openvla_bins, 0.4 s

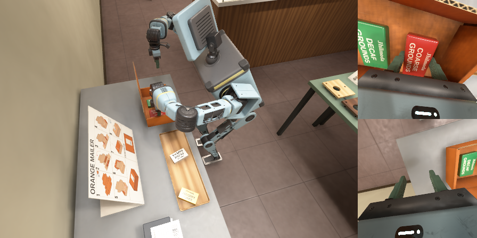R -152 -386 1341, 0 61 79, 25 77 -59, 60. L -135 -41 1250, -7 62 78, 26 77 -59, 62. Base. Camera 1000, 1 -60 -80

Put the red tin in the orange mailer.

128 128 128 128 128 128 139 128 131 132 128 128 128 137 128 128 128
